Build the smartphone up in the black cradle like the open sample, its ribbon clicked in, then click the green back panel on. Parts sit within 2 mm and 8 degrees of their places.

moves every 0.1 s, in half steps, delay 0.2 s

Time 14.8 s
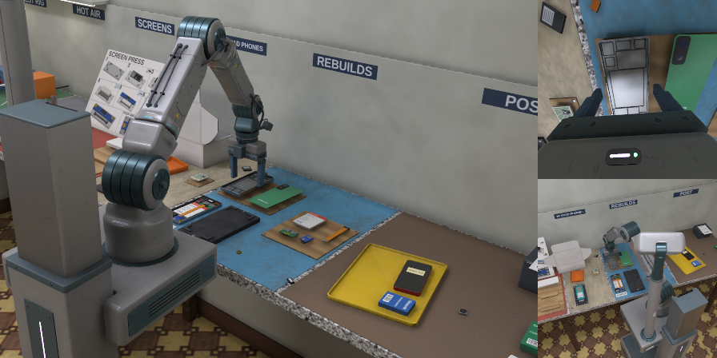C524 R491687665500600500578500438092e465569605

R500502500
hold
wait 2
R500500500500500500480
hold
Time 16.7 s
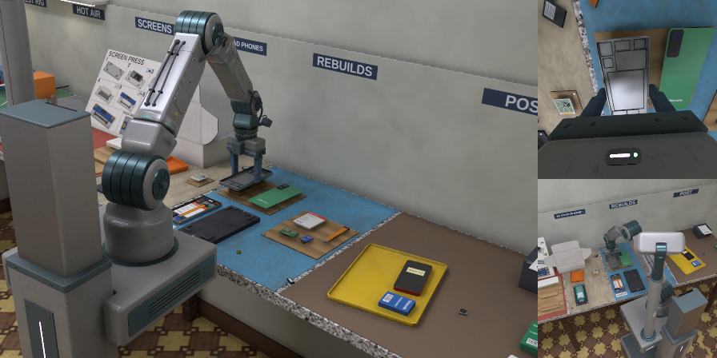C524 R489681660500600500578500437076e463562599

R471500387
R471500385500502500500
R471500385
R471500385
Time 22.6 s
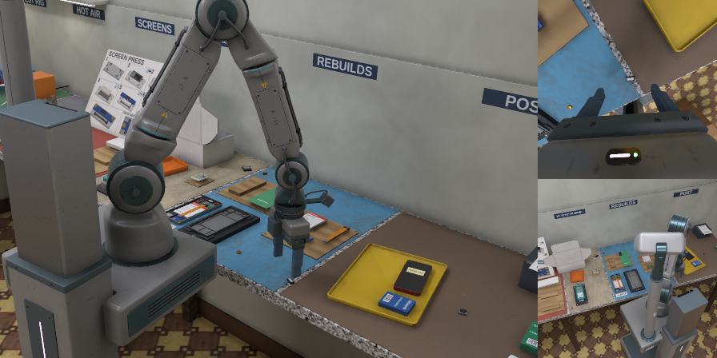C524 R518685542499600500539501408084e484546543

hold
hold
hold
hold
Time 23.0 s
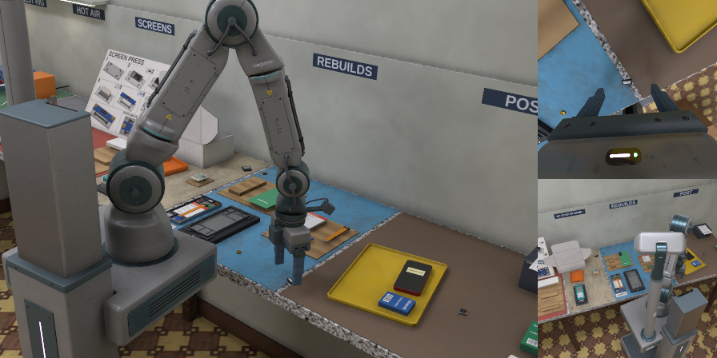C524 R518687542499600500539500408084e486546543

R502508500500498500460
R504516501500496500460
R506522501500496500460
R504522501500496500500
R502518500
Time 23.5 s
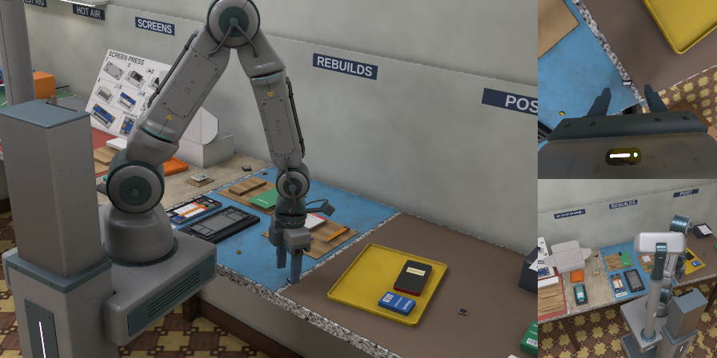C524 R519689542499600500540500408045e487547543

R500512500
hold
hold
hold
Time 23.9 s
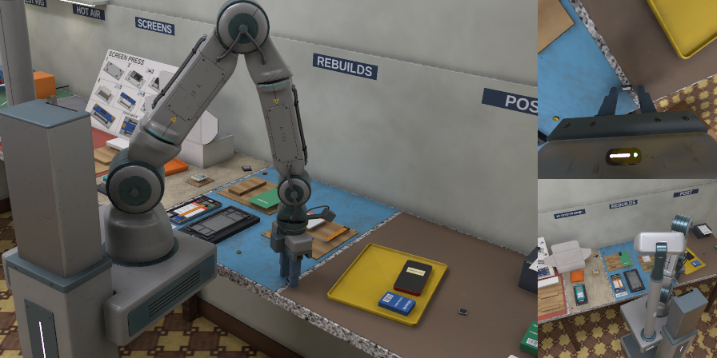C524 R519692542499600500542500409036e491550543

R500500500500500500480
hold
hold
hold
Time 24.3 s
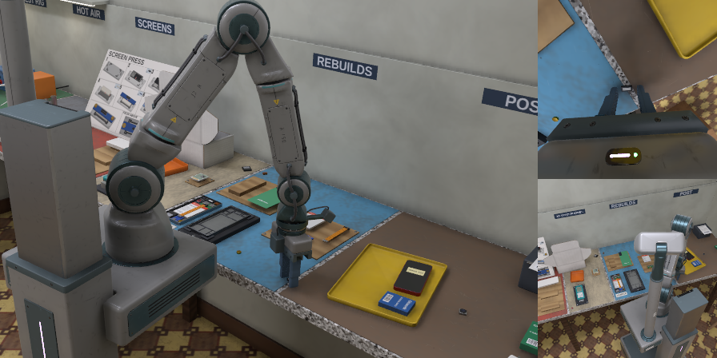C524 R519692542499600500542500409020e491550543

hold
R500500500500500500496
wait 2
R500484502
R497466505
R489446520500498500500
R481442540500494500500
R471456566500488500500
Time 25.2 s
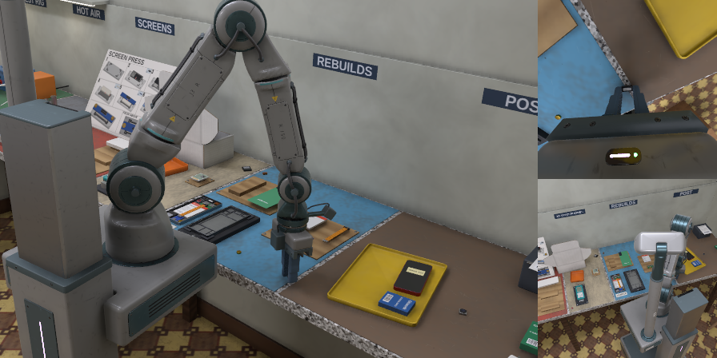C524 R519688543499600500542500409020e485546544

R463476586500484500500
R455492600500484500500
R452498604500484500500
R452502606500482500500
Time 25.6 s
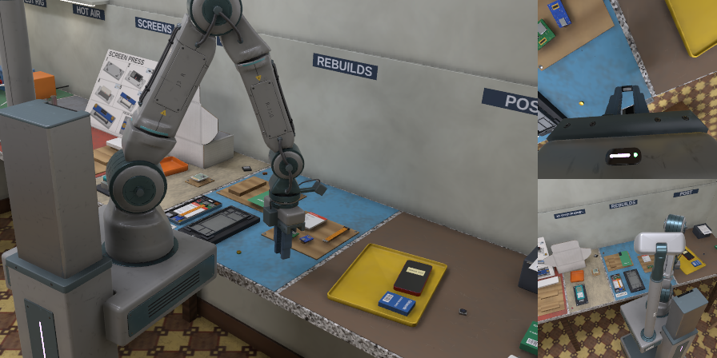C524 R514681554500600500548500412020e476542549

R452502606502482502500
R452500606502482502500
R452498606502482500500
R452500606500482500500
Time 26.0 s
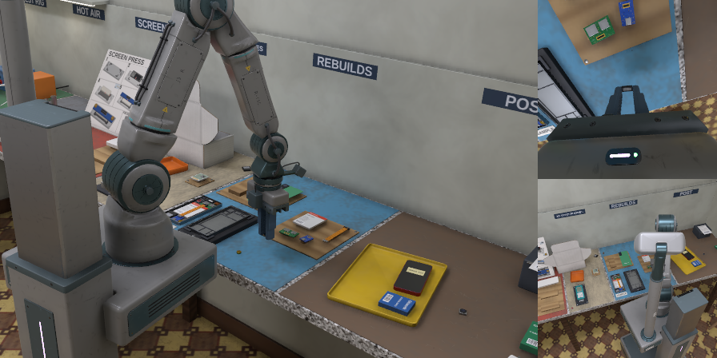C524 R503681578499600500559500420020e470542561

R454500606500482500500
R454500604500484500500
R455500600502484500500
R461504586502486500500
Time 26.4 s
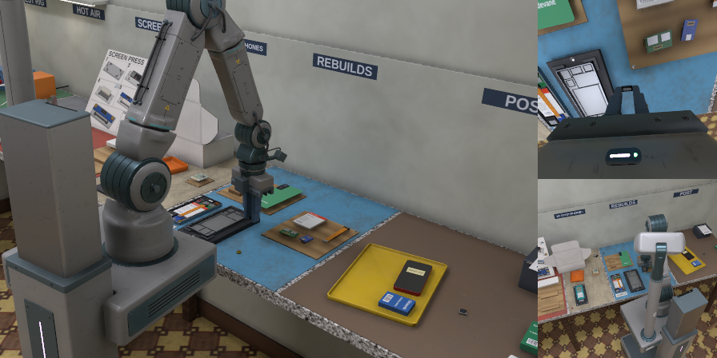C524 R495681597500600499568500427020e466544568

R470512569500488500500
R482524546500492500500
R488534525
R496530509
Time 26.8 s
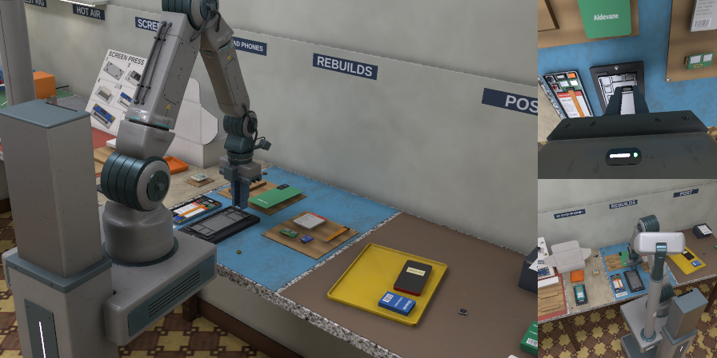C524 R487682615500600499575499434020e462548579

R498520502
R500510500
R502504500500498500500
hold
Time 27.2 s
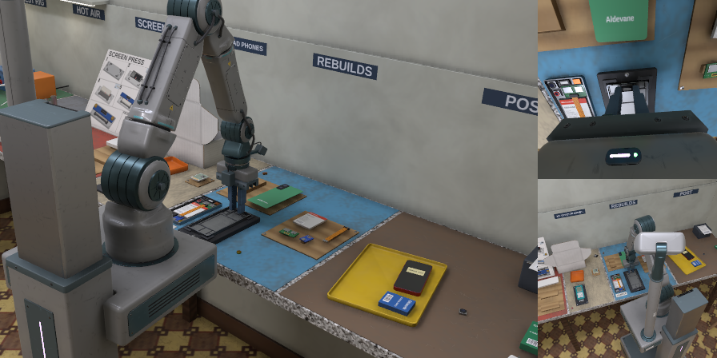C524 R486687617500600499576500435020e464550583

hold
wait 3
R498500498
hold
R498502498
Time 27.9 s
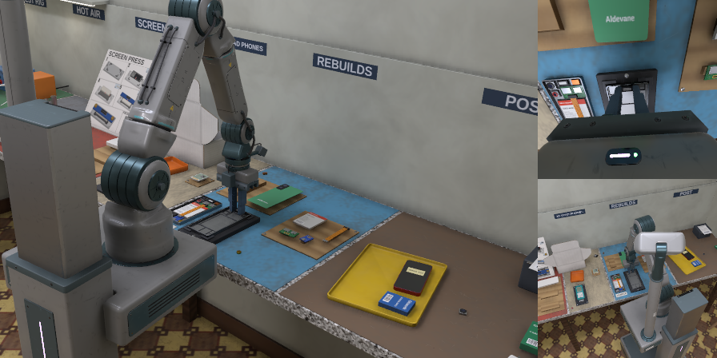C524 R486688617500600499576500435020e464550583

R500502500
R500502500
hold
hold
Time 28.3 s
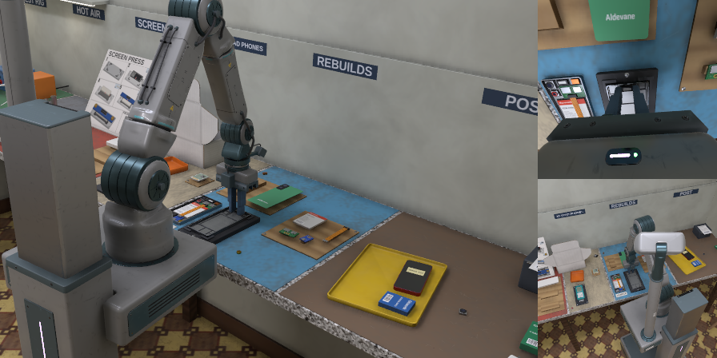C524 R486688617500600499576500435020e464550583

R500500500500500500510
R500500500500500500509
hold
hold
hold
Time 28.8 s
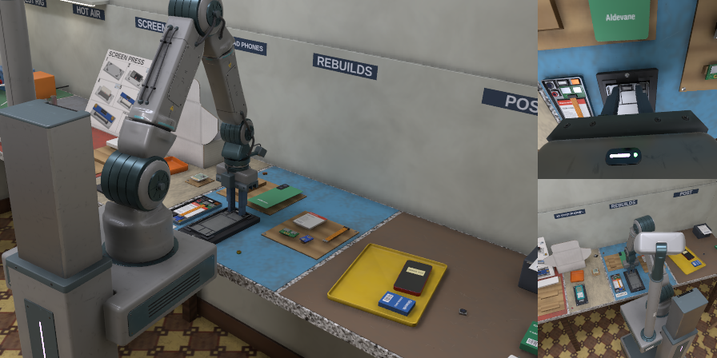C524 R486688617500600499576500435029e464551584

hold
R498482500
R494464501
R477452508502502500500
R454454517500506500500
R426468528500508500500
R403484536500510500500
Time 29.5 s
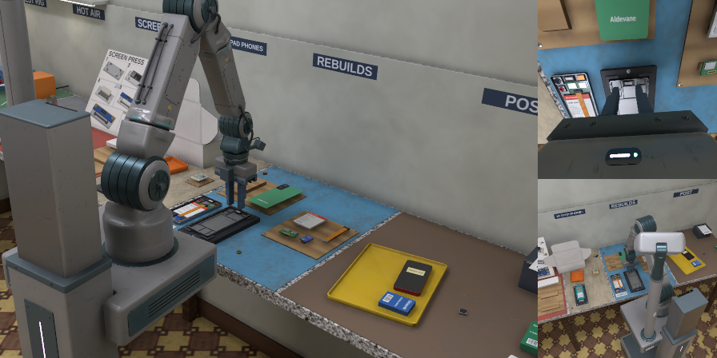C524 R484682618500600500576500435029e461547580

R390498541500510502500
R386500543500510502500
R386500543500510500500
R386500543500512500500
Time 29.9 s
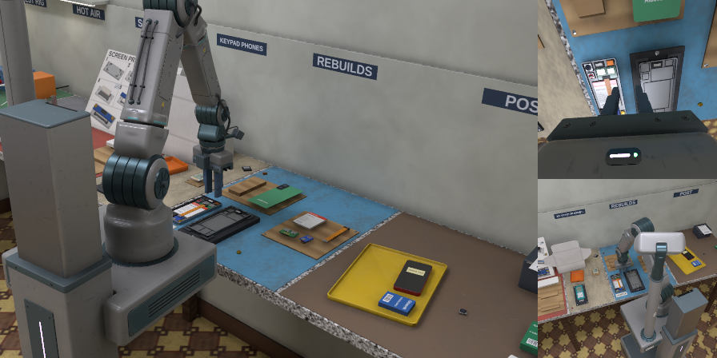C524 R463678625500600499571500430029e447545581

R386500543502512500500
R388500543502512502500
R388500541500510502500
R388500543500510500500
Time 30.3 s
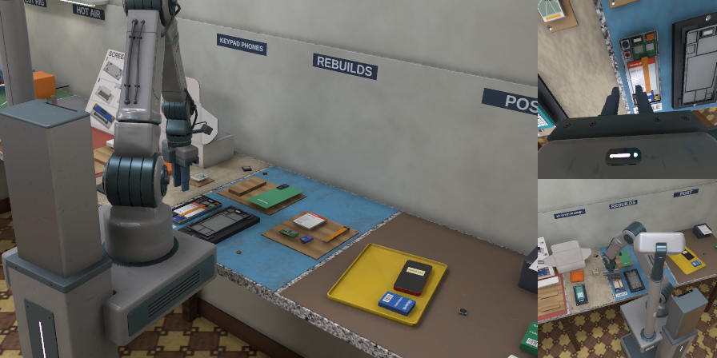C524 R441678634500600499565499424029e435547585

R386500543500510500500
R386498541502510500500
R386498541502512502500
R386498543502512502500
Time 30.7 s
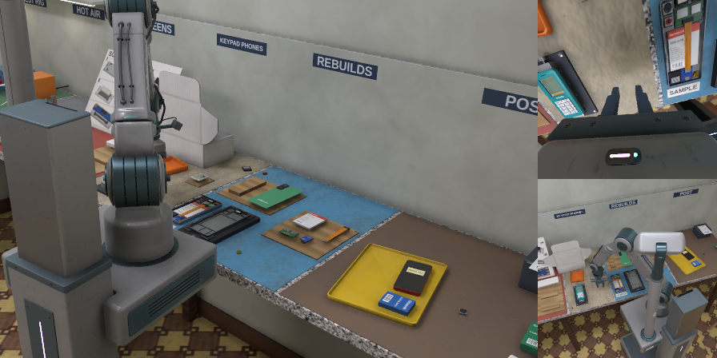C524 R418678643500600499560499420029e423551589

R386500543500510500500
R388500541500510500500
R388500541500510500500
R391500540500510502500
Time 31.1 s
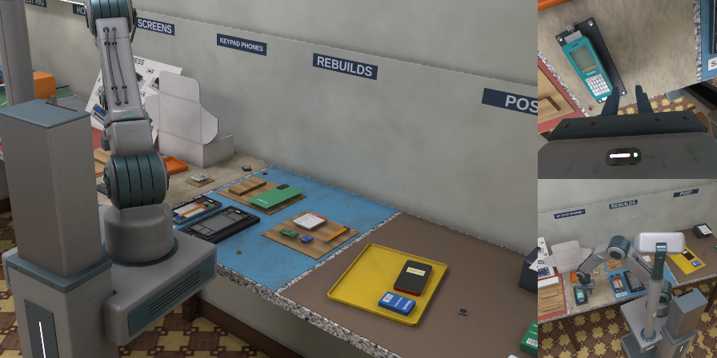C524 R395678651500600499553499415029e411557593

R405504536502510502500
R424510528502508502500
R452524517
R476540511500502500500
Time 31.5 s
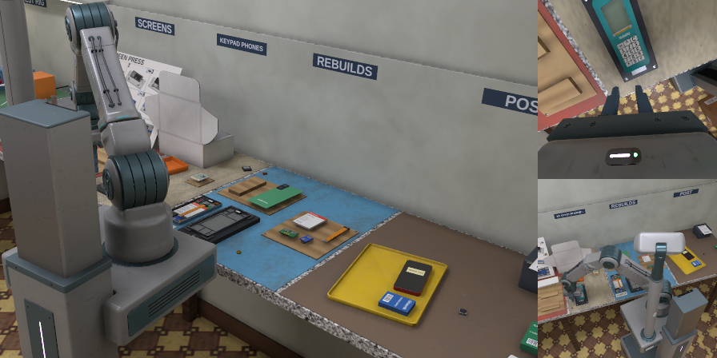C524 R375679659500600499547499412029e401565596

R491540504
R498530500
R500514500
R502506500
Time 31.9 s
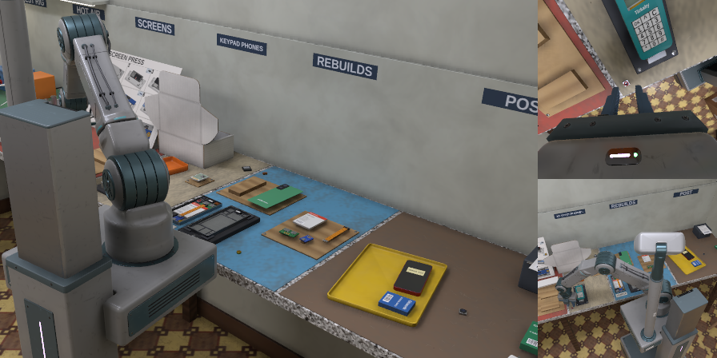C524 R370685661500600499545499411029e397570599

hold
hold
hold
hold
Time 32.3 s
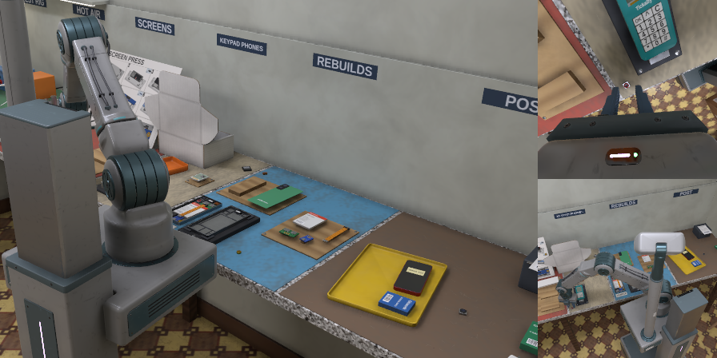C524 R370687661500600499546499411029e397570599

R500500500500508500500
R500500500500518500500
R500500500500536500500
R502498500502550500500
R502498500502562502500
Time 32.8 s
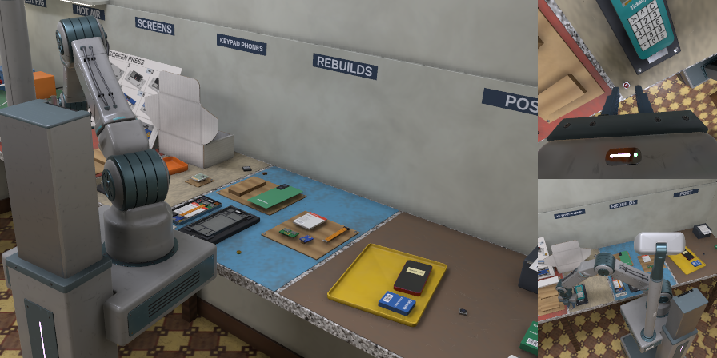C524 R370687661500600499538499408029e397571599

R502498500502568502500
R500500500500572502500
R500500500500572500500
R500500500500570500500
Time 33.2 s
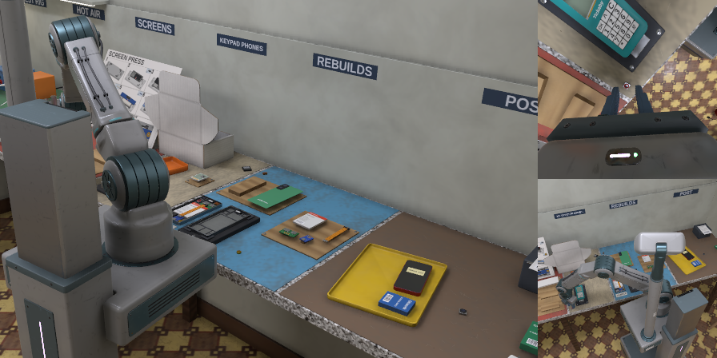C524 R370687661500600500495500400029e393571597

R502500500500564500500
R502506500500552500500
R500514500502538500500
R500526502502520500500
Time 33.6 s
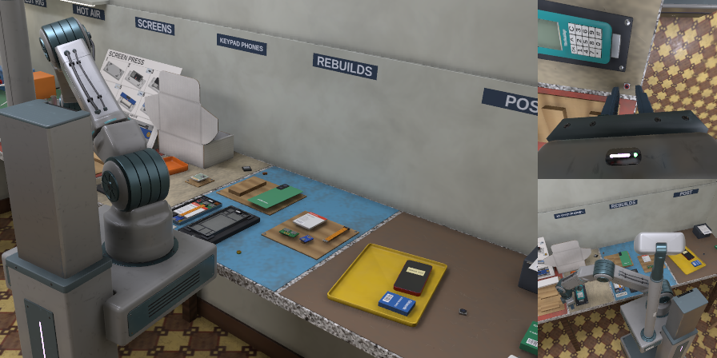C524 R370687661500600499448499415029e388572595

R500532500500508500500
R502528500
R500518500
R500508500
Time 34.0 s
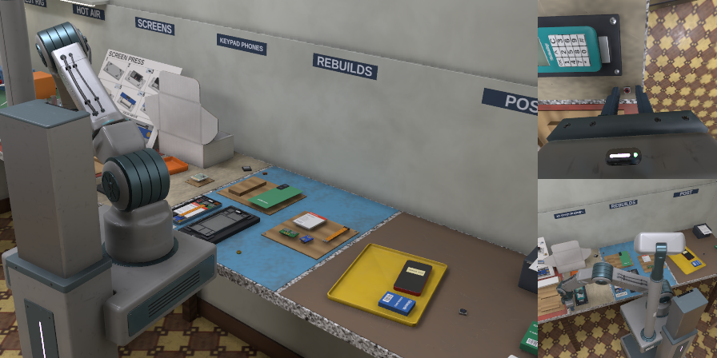C524 R370692661500600499439499420029e386575596

hold
hold
R500504500
R500506500
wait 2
R500502500
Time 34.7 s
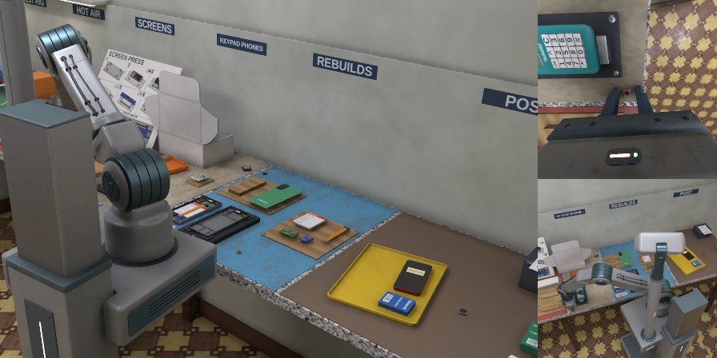C524 R370694661500600499440499420029e386576597

R500498500
R500496500
hold
hold
hold
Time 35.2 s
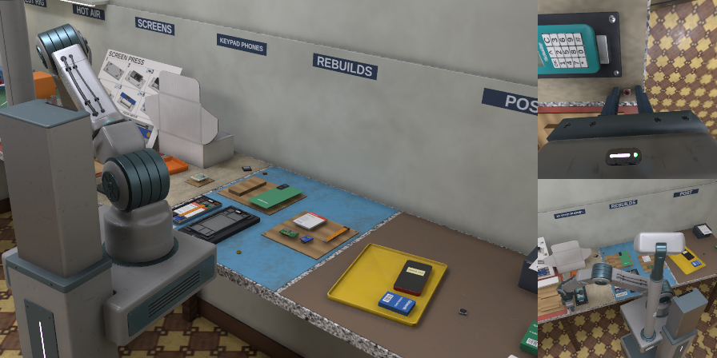C524 R370693661500600499440499420029e386576596

R500500500500500500481
hold
hold
hold
hold
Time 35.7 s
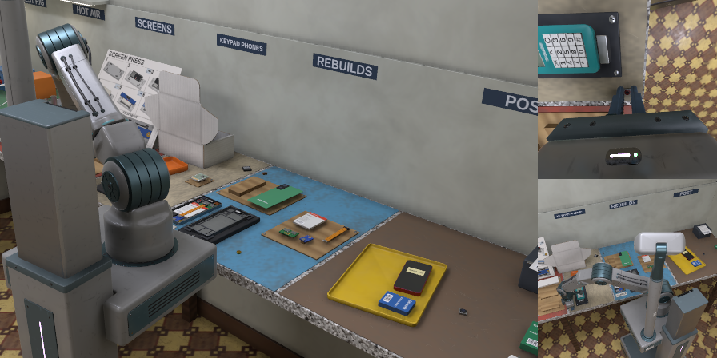C524 R370693661500600499440499420012e386576596

R502500500500500500497
hold
R500498500500500500497
R500498500
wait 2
R500482500
R502462498
R504434497
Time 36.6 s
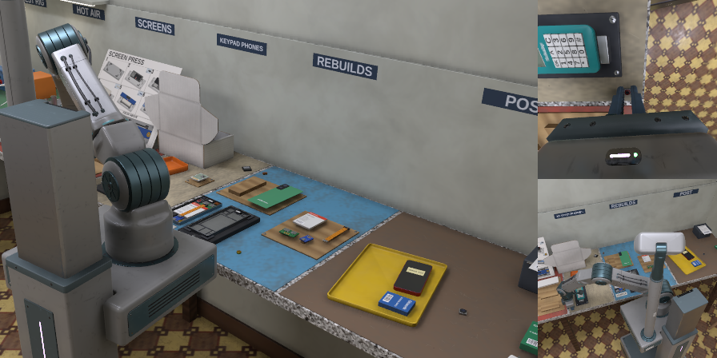C524 R370693661500600499440499420012e386576596

R511424494500502500500
R532434488
R559460477
R588482468
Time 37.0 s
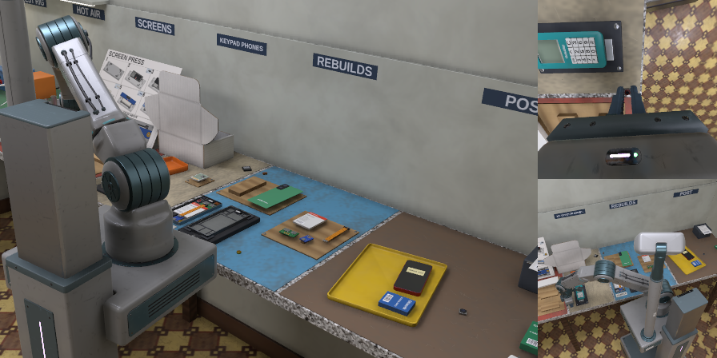C524 R371681660500600499439499421012e390567591

R605494460500502500500
R614500455
R616500454500502500500
R616500454498502500500
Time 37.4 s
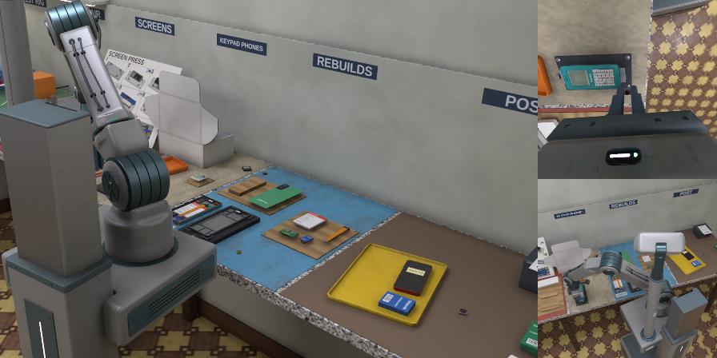C524 R386677654500600500439500421012e397560588

R616500454498502500500
R616502454
R613500453500502500500
R613500453
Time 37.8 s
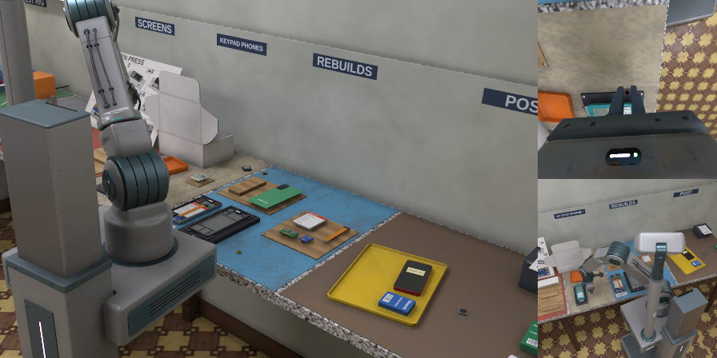C524 R409677645500600499438499422012e408553585

R614500455500502500500
R616500454498504498500
R616500454
R616500454
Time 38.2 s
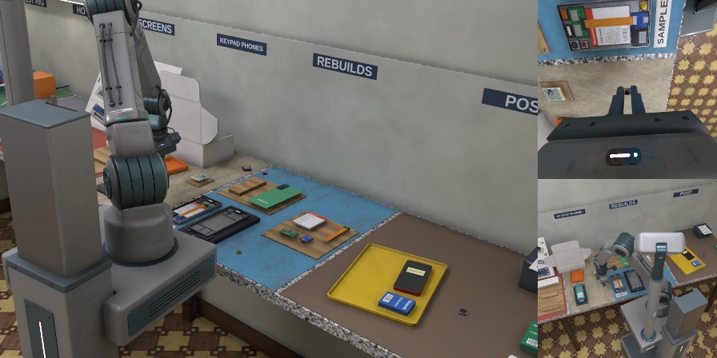C524 R435677635499600500437499422012e423547583

R616500454500502500500
R614500455
R610504455
R598518460
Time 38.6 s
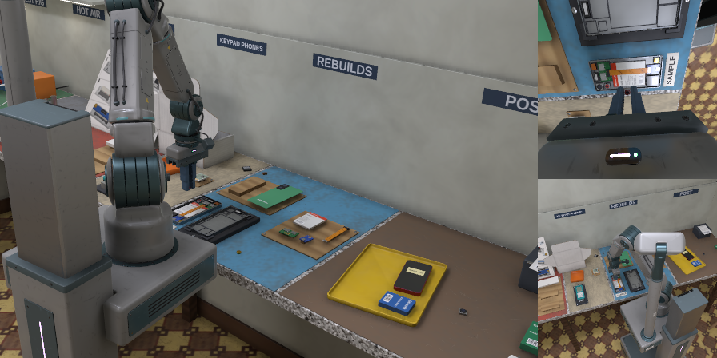C524 R455677627499600499436499423012e432545582

R581532467498502498500
R555544480
R531546490
R511538496
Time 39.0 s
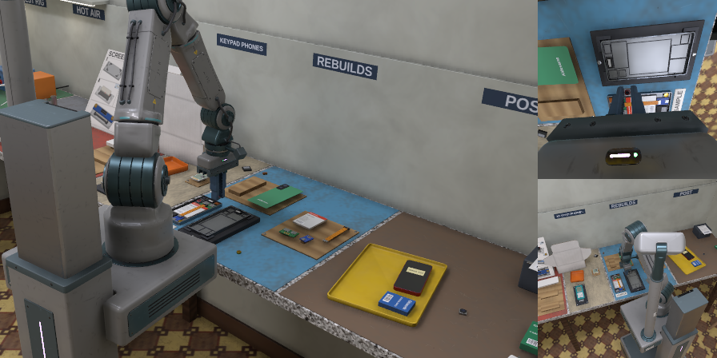C524 R475680619499600499435499424012e444546584

R504524497
hold
R500504500
hold
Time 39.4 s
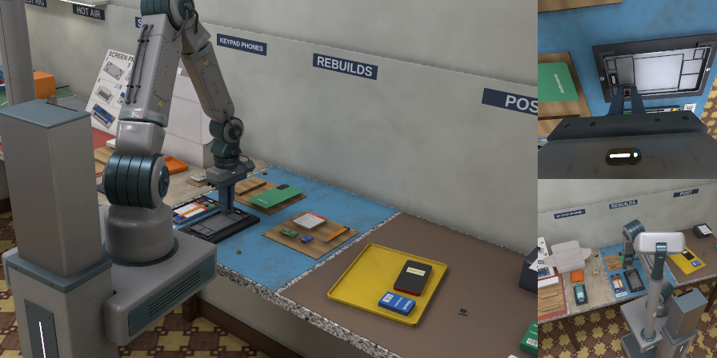C524 R479688617500600499435499424012e449551590

hold
hold
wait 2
R500500500500500500520
hold
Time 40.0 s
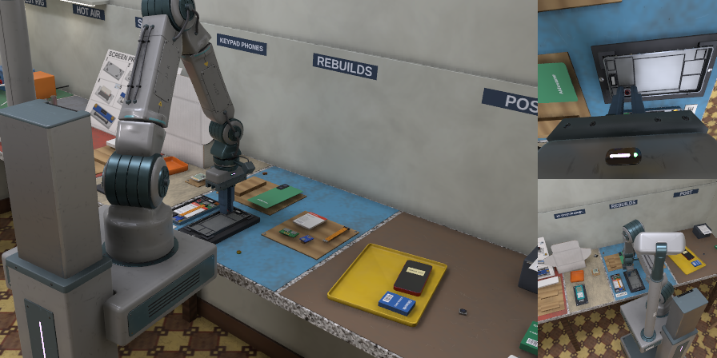C524 R479688617500600499435499424012e449551590

hold
hold
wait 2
R500494500
R500490500
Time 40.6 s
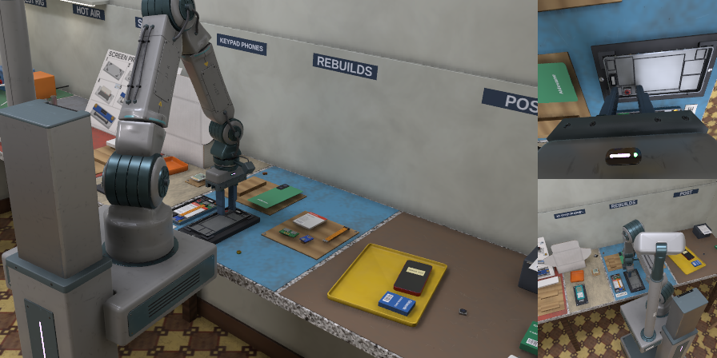C524 R479688617500600499435499424032e449551590

R502488498
R502492498502500502500
hold
hold
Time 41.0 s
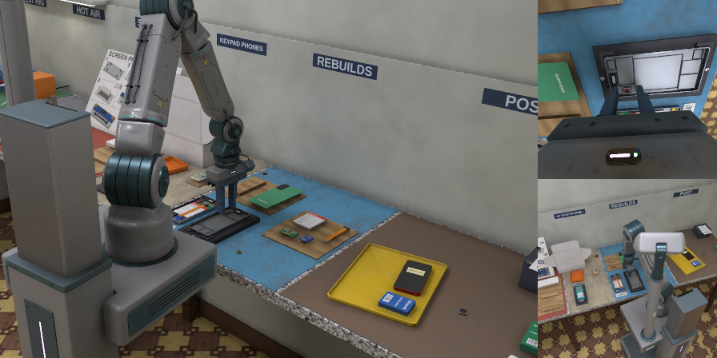C524 R479686617500600499435499424032e448550588

hold
R500500500500500500468
hold
hold
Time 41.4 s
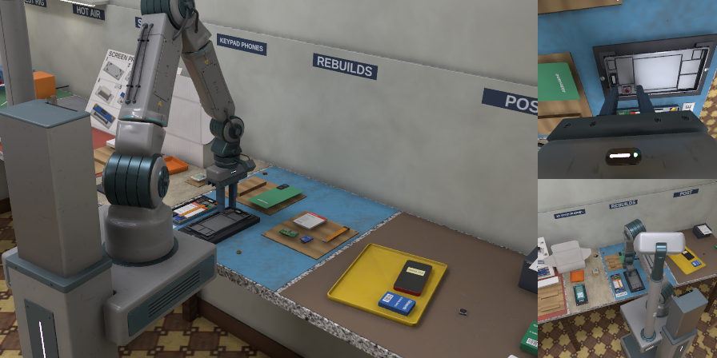C524 R479686617499600500435499424024e449549588

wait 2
R500502500
R500504500
R500506500
R502506500
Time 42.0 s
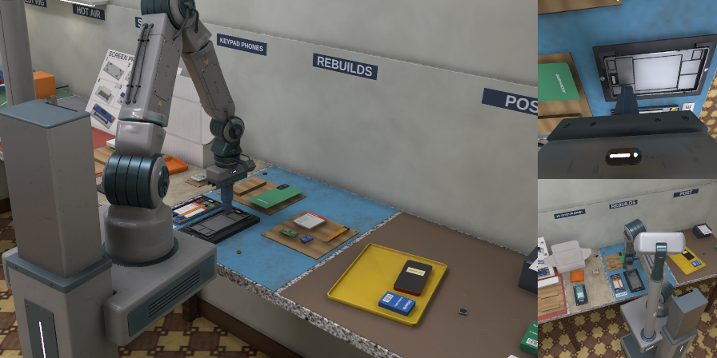C524 R479686617499600500435499424000e449550588

hold
hold
R498500500
R498500502500498500500
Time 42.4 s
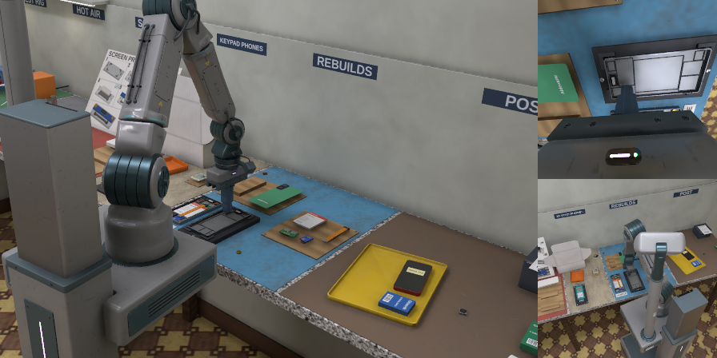C524 R479687617499600500435499424000e450550589

R498500502
R498500502
hold
hold
